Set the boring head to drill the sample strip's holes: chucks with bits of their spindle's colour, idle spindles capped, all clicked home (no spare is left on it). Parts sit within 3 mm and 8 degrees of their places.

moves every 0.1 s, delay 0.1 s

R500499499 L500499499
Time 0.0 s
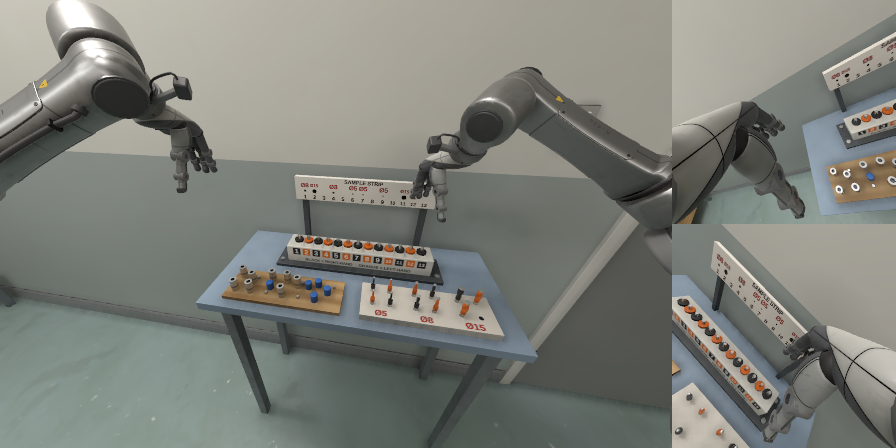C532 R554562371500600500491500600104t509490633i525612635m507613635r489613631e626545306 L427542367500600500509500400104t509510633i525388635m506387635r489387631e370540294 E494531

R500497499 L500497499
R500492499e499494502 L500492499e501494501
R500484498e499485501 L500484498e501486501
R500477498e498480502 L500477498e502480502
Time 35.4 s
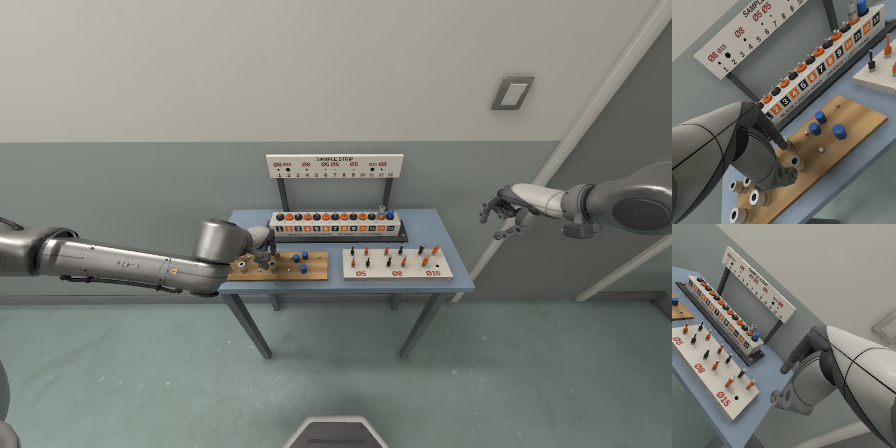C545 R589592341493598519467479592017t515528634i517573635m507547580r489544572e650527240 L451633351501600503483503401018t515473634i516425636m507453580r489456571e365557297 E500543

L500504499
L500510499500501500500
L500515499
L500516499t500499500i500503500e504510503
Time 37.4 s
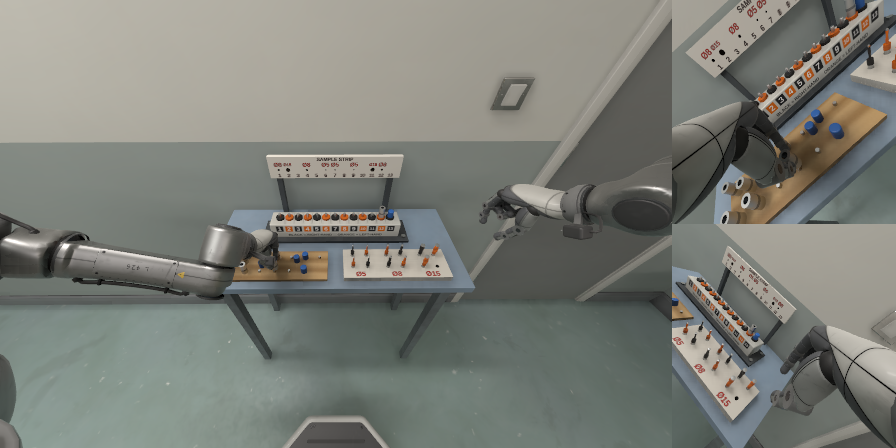C545 R589592341493598519467479592017t515528634i517573635m507547580r489544572e651527241 L454636353501600504483504401005t516466634i517436635m507452575r489456566e367560299 E500543

L544483523504497500500t500490498m500500497r500499497e538502537
L548487525504497500500t500490498m500500497r500499497e544504538
L549489525504497500500t500490497m500500497
L548488525504497500500t501489497m500500497r500499498
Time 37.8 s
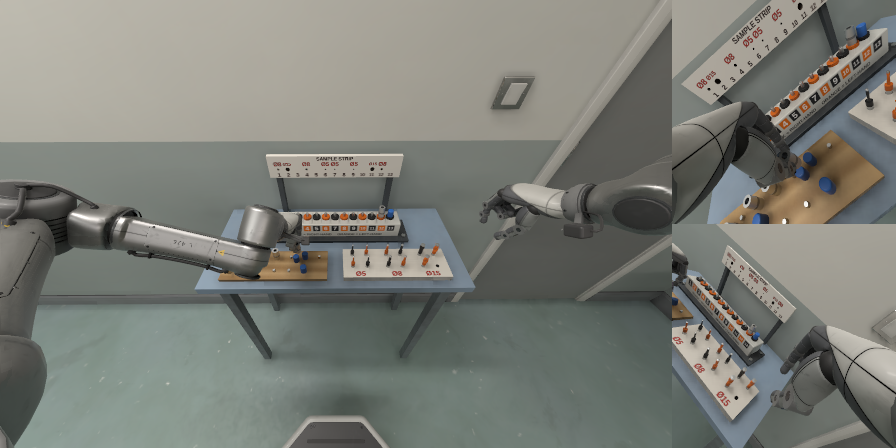C545 R589592341493598519467479592017t515528634i517573635m507547580r489544572e650526240 L470629361501600508487508401006t516466634i517436635m507452571r489455562e381559312 E500543

L547489524504497500500t501489497m500499498e549505528
L548489525505497499500t500490497m500499498r499498499e550503525
L548490525505497499500t500490497e551502522
L548489525505497500500e552502519
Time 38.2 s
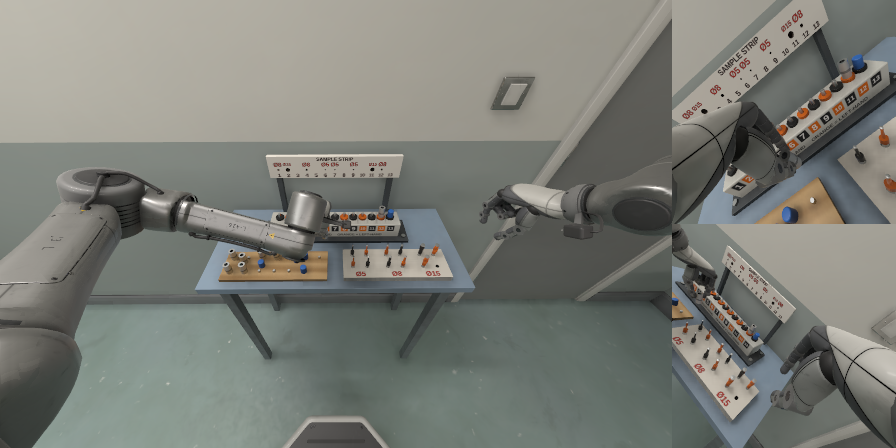C545 R589592341493598519467479592017t515528634i517573635m507547580r489544572e650526240 L493625374500599514492514401006t516466634i517436635m507451568r489454560e401561325 E500543

L547488525505497500500e551503515
L547489525505497499500e552502512
L547489525505497499500e553501509
L544491524504497499500e551500506
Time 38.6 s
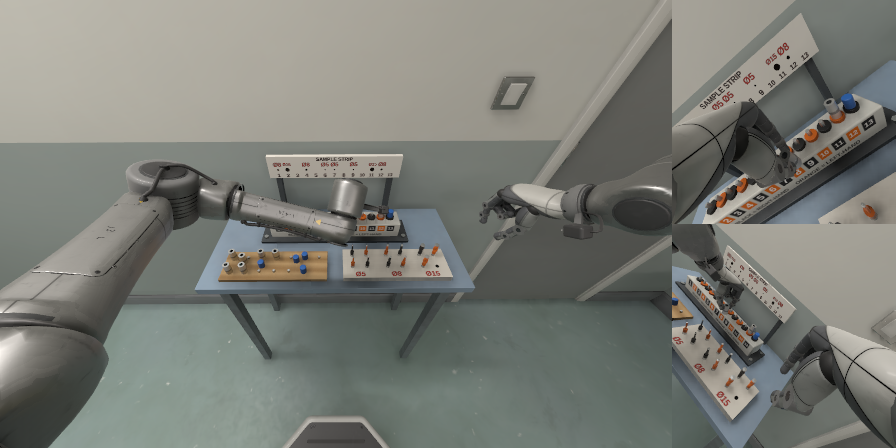C545 R589592341493598519467479592017t515528634i517573635m507547580r489544572e650526240 L514621385500598519496519402006t516466634i517436635m507451567r488453560e423562331 E500543

L539493521504498499500
L529496516
L517500509503499499500
L507502504
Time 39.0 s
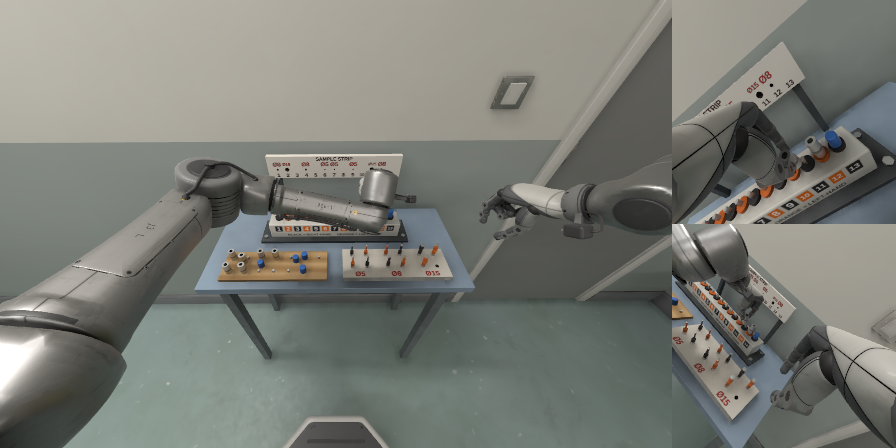C545 R589592341493598519467479592017t515528634i517573635m507547580r489544572e649526240 L529619393499597522499522403006t516466634i517436635m507451567r488453560e441561333 E500543

L501502501
L499500500
hold
hold
L499500499
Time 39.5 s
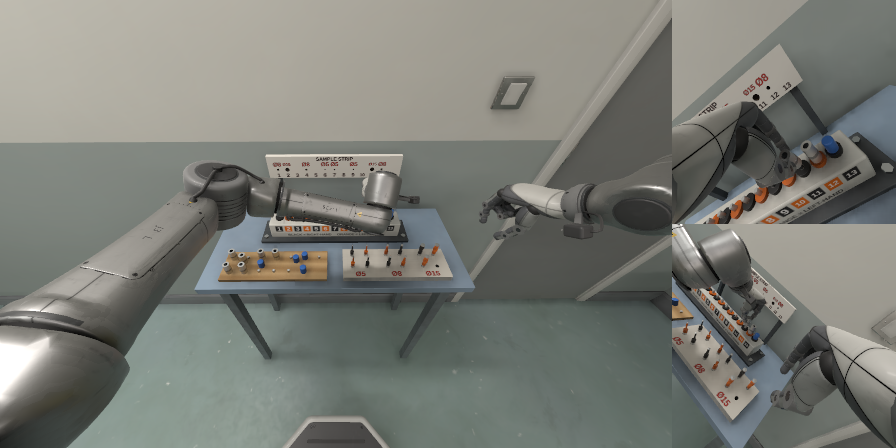C545 R589592341493598519467479592017t515528634i517573635m507547580r489544572e650526240 L530619394500597524500524403006t516466634i517436635m507451567r488453560e445563332 E500543

L499501500499500500500
L499502500
L499502500
L499501501
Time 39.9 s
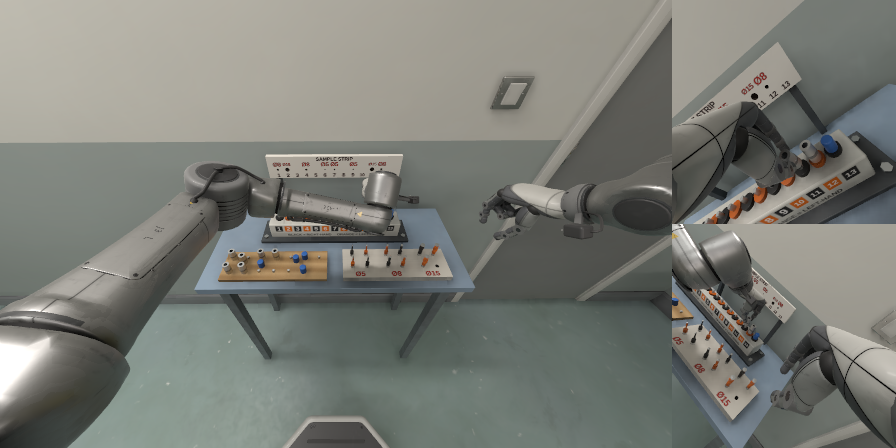C545 R589592341493598519467479592017t515528634i517573635m507547580r489544572e650526240 L530620395500597523500523403006t516466634i517436635m507451567r488453560e445563332 E500543

L499500502499500500500
L499500503493500500500
L499500504487500500500
L499500503489500500500
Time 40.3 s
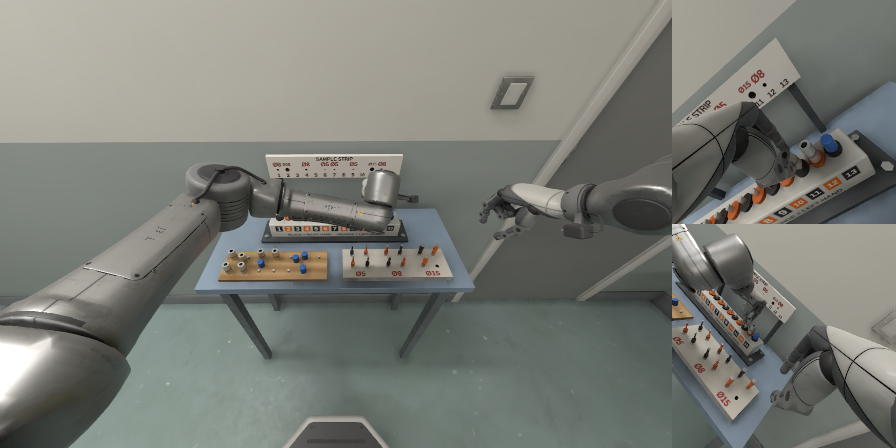C545 R589592341493598519467479592017t515528634i517573635m507547580r489544572e650526240 L530621396499598519500519402006t516466634i517436635m507451567r488453560e446563332 E500543

hold
L499498499
hold
hold
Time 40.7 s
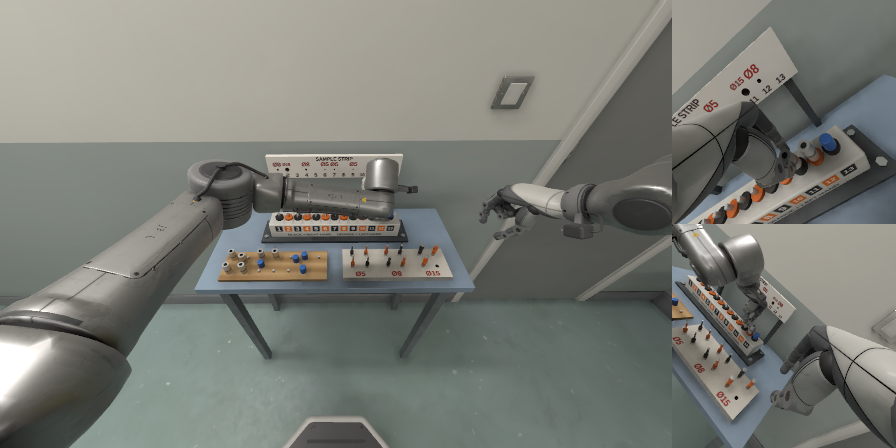C545 R589592341493598519467479592017t515528634i517573635m507547580r489544572e650526240 L530622396499600509500509400006t516466634i517436635m507451567r488453560e447562332 E500543

hold
L499503501496500500500t502483495i502515495m500500501r500501501e507497500
L499508502493500500500t502479492i503520492
L499508501t502478492
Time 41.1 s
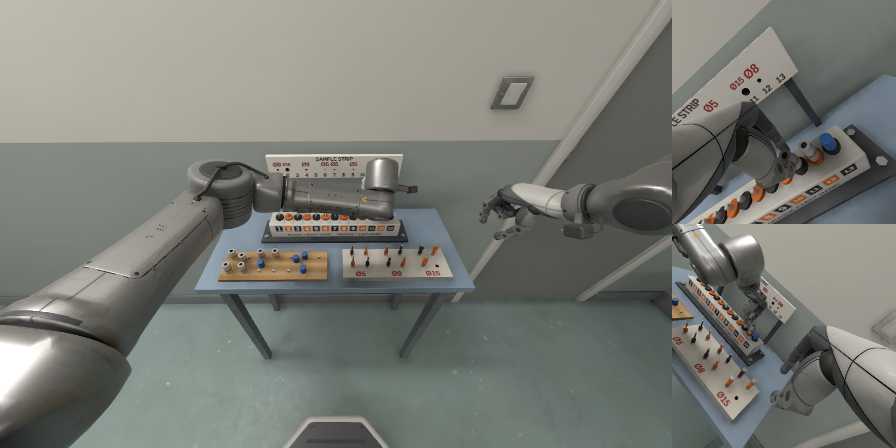C545 R589592341493598519467479592017t515528634i517573635m507547580r489544572e650526240 L530622396499600507500507400006t516465634i517436635m507451568r488453560e448562332 E500543

L499508499t502479492i504521492r500500499
L499508499t502479492
L499509499499500500500t502479493
L499509499t502479493m500500499
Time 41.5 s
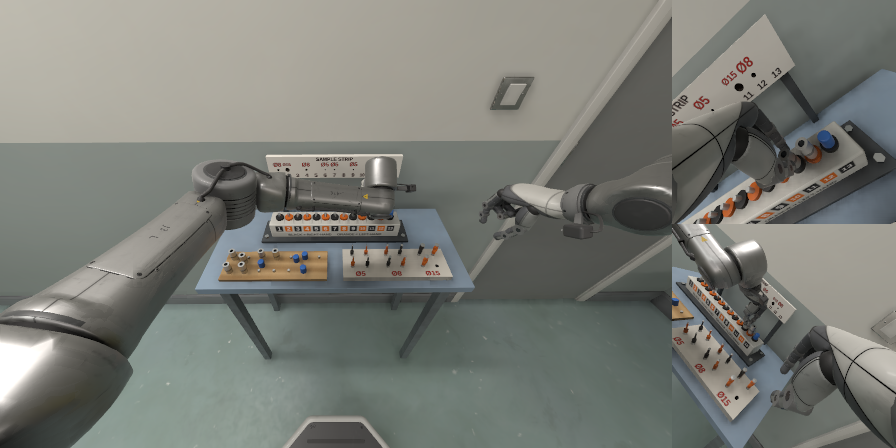C545 R589592341493598520467479592017t515528634i517573635m507547580r489544572e650527241 L531624397499600503500503400004t516464633i518436635m507451568r488454560e449562333 E500543

Lt502479493
L499503499t502479493
L499499499t502479493
L499497499t502479493
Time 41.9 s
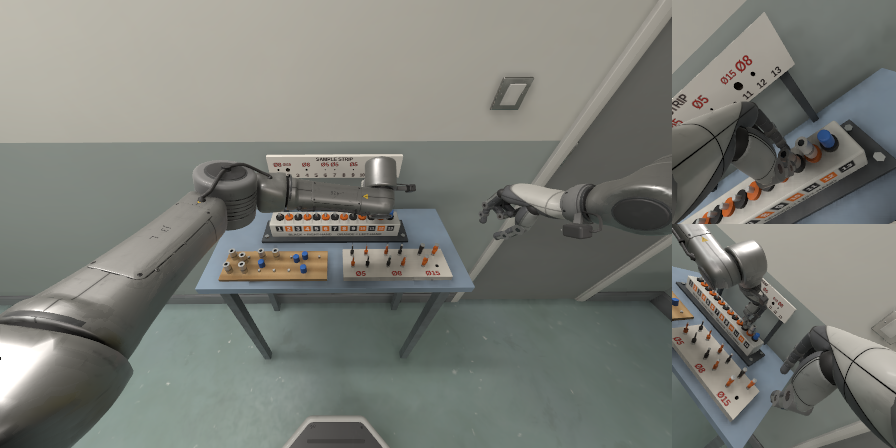C545 R589592342493598520467479592017t515528634i517573635m507547580r489544572e650527241 L530625397499600502500502400005t516465633i519436635m507451567r488454560e449563333 E500543

L499495499t503478492
L499495499t503478492
Lt503478492
Lt503478492
